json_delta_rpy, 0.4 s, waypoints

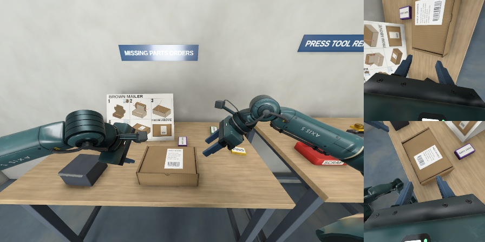R 423 -192 199, 31 54 -78, 87 -50 -1, 59. L 475 66 188, 53 -24 -81, -73 35 -58, 60. Base. Camera 117 -22 489, 85 -21 -48, -24 -97 0

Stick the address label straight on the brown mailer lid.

{"right": {"position": {"x": -0.6, "y": -1.5, "z": 1.0}, "rotation": {"roll": 0.0, "pitch": 0.2, "yaw": 0.1}, "grip": 0.55}, "left": {"position": {"x": 0.1, "y": 0.0, "z": -0.1}}}
